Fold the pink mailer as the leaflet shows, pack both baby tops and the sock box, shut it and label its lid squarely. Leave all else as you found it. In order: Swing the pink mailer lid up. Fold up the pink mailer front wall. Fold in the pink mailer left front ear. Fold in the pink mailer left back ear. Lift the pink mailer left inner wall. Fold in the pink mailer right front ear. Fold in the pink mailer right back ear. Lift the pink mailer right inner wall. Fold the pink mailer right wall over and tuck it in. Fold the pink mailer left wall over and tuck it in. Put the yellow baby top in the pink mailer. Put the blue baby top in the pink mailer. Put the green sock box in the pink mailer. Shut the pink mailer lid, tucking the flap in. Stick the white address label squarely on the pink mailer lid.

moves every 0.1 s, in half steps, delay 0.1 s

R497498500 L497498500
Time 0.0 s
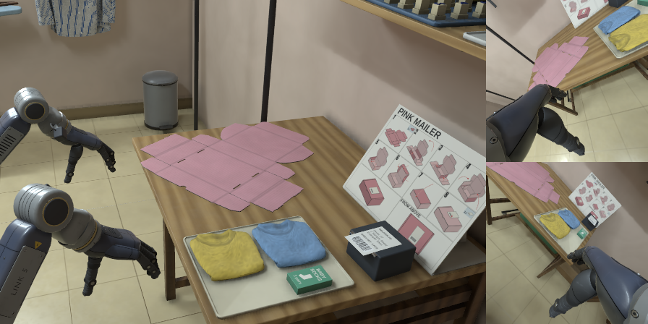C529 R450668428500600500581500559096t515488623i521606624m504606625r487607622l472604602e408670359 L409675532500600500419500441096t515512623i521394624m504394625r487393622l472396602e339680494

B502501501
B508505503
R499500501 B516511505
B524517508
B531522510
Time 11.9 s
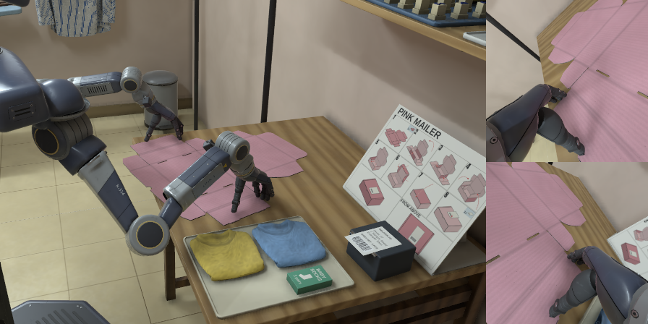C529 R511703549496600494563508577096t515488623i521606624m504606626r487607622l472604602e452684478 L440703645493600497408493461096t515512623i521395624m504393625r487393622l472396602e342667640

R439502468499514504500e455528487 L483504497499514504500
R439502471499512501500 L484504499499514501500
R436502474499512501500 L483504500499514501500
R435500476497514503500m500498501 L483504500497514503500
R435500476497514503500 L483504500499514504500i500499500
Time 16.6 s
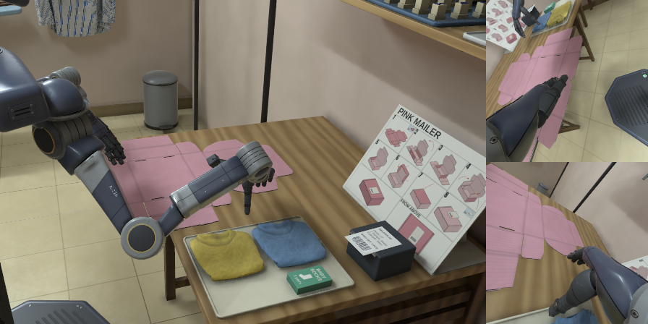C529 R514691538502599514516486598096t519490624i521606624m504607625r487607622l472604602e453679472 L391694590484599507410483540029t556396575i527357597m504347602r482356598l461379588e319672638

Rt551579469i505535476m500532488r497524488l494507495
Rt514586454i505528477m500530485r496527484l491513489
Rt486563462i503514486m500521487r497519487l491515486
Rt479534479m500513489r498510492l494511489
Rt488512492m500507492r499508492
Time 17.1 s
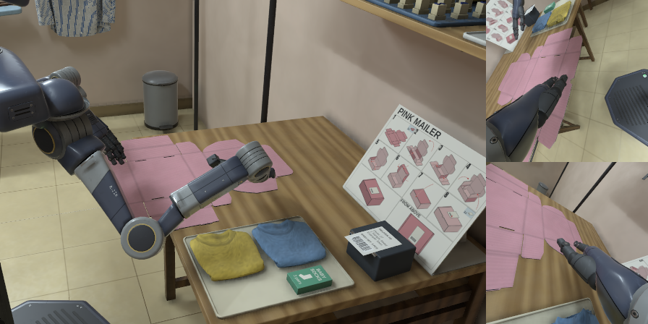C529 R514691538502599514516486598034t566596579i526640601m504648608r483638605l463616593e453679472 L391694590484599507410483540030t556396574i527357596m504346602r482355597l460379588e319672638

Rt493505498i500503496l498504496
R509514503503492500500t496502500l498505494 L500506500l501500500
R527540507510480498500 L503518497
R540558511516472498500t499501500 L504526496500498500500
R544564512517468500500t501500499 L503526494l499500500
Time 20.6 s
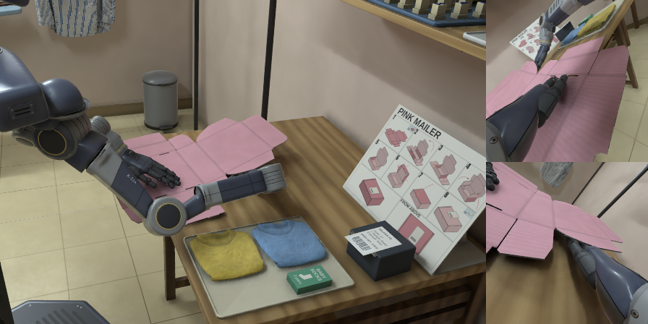C529 R518714572497596527489472595028t555604574i526640601m504654602r483645598l461621588e461680494 L436715575522598495405522521030t556396574i527357596m504345601r482355597l461379588e334691621

Rm500500499 Lm501504504r500501502
Ri501504494 Li500501501m501504504
Ri500503494m500500499 Lm501505504
R496476499496498499500i500503494 Li500501502m502505504
R489440497486494497500i500503494e524468490 L494512500i500501502m502505504
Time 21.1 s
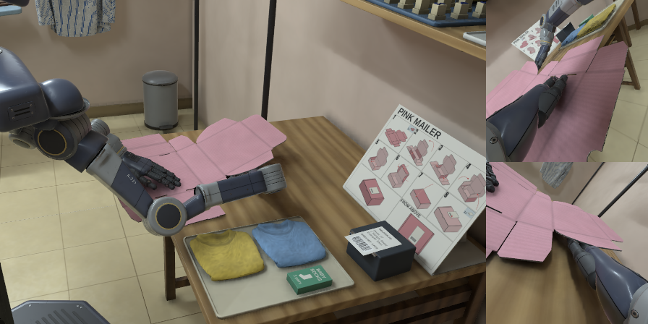C529 R518714572497596527488473596029t555604574i527642599m504653602r483645598l461621588e461680494 L436717575524597495405525521031t556396574i527356596m503345600r482354597l461379588e332692620

R476418490482492499500i501503493 Lm502503501r501502502l500501500
R459418482484494499500 Li500501501m502504503
R443428478489496500500i500500499 Li500500501m502503501
R433440474490494499500t502500498i500499502 Li500501501m502505503l499497496
R427452471490494499500t503500498i500500502e490500468 Li500501501m502504504r501504505l499497495
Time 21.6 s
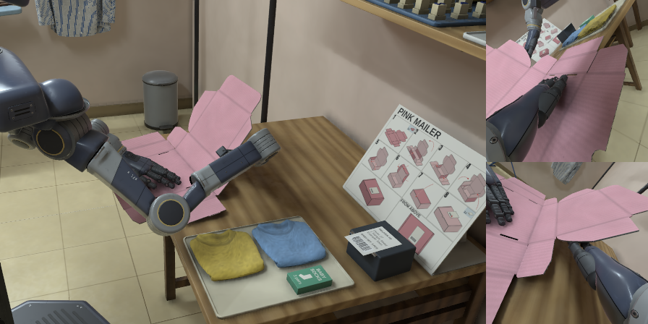C529 R510696567498599515483485597030t553604576i527645593m504653602r483645598l461621588e464674488 L436716575525597495406526521032t556396574i527355596m504343597r482353595l461380589e332692620

R422464469489494500500t504500498i500499502e485502466 Li500502502r501505506l499497495
R416478466489496500500t505500498e478512468 Li500503503m501503505
R415492465489498500500t506499498e471522469 Li500501501l499498497
R416508466490498499500e463528472 Li500502502m500503504
R419522469490498499500 Li500501500m500503504r500504504l500498498
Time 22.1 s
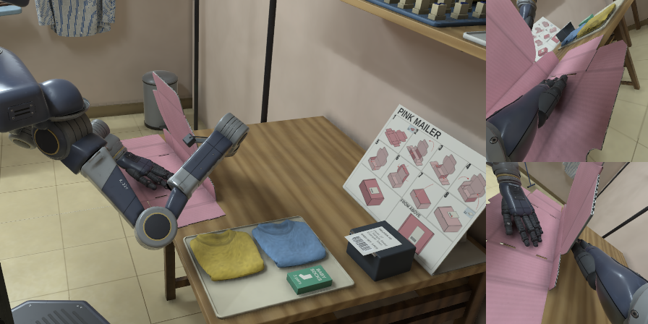C529 R487689557499600503480496598028t554605573i527644597m504653602r483645598l461621588e458677479 L436717575524597495405524521030t556396574i527357597m505346599r482355597l460379587e332692620

R425538469t505498500 Li500501500m500503504
R430552471 Li500501499m500503504
R449542481t504498501 Li500501499m500503505
R476520493t504498501 Li501500498l500500499
R509494508 Li501499497m500504505r501503503
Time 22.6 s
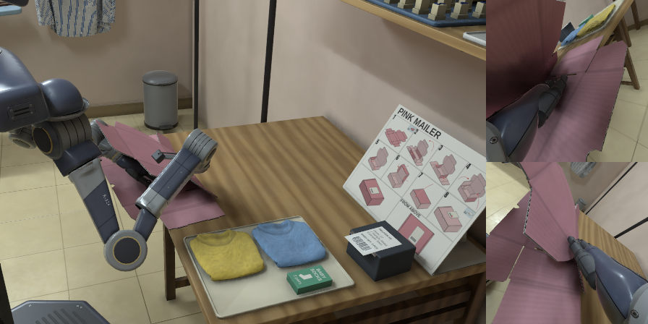C529 R470698549499600501480499598027t553606573i527644597m504653602r483645598l461621588e442689474 L436717575524597495405524521030t556396574i526357598m505345600r482356598l460377585e332692620

R546466522t506496502 Li501499496
R575450531500498497500t505497502e582442516 Li501498495l500501500
R588458538507500498500t502498502e574444521 Li501497494m499505506r501503504
R593474540510502498500 Li500501500l499500500
R595488540511502500500t500500501 Li499502503m499506507l499496496
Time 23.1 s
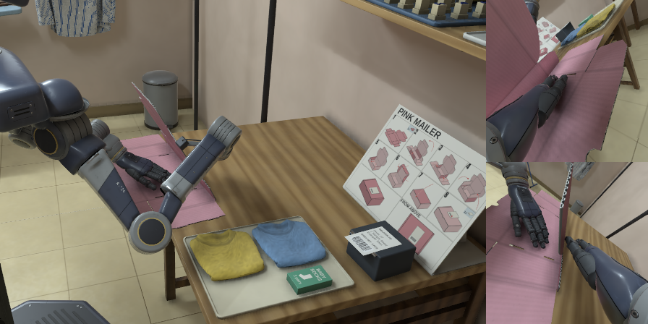C529 R484691556499600503479497598031t559602575i527643597m504653602r483645598l461621588e455680477 L436717575524597495405524521032t556396574i527355593m505345600r482355597l461381590e332692620

R575496531510502501500t499500500 Li499504506
R537498516t497502499
R509498503503500497500t500501499 Li500501501m499506507l500500499
Rt498501499 Li500501502m499507507
Rt500500499 Lr501503503
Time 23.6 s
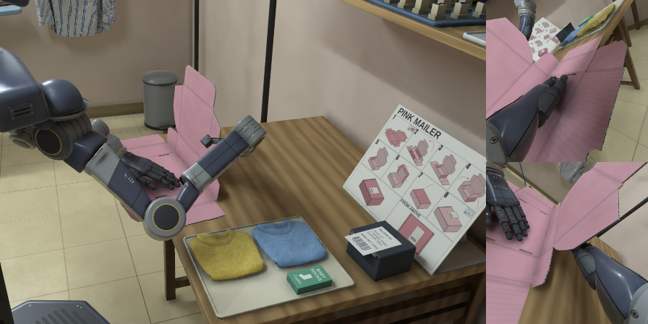C529 R499689563498600509480491598030t557603575i527643597m504653602r483645598l461621588e462675484 L436717575524597495405525521030t556396574i527357597m505345601r482355598l460379587e332692620

Rt499501500 Ll499497496
R503498497t499501500 Li500499500m499507507
R528490471504506501500
R554480444510512501500 Lm499507508r502502502
R564476431510514501500t501499500l500499500e500482472 Li500501501
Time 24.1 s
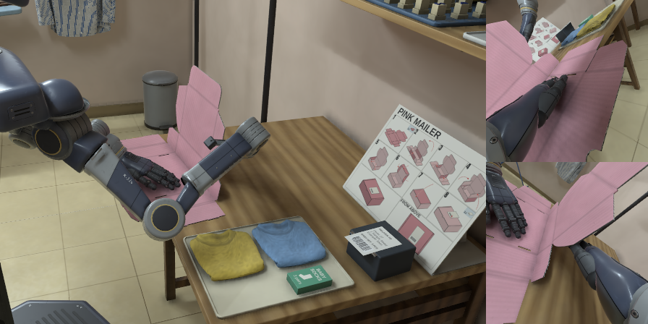C529 R504688559498599511483488598029t555604574i527643597m504653602r483645598l461621588e462674483 L436717575524597495405524522031t556396574i527356596m505346601r482356598l460379588e332692620

R565476430508514500500e504476473
R565476432508514500500t501500500e505476480 L496508501m499508508l500498497
R558478434507512501500l499504495e510474484 L496500501i501500500m499508508
R536476440494504500500 L492470506m499508508r501502502
R512474450482496499500 L482438513i500500499
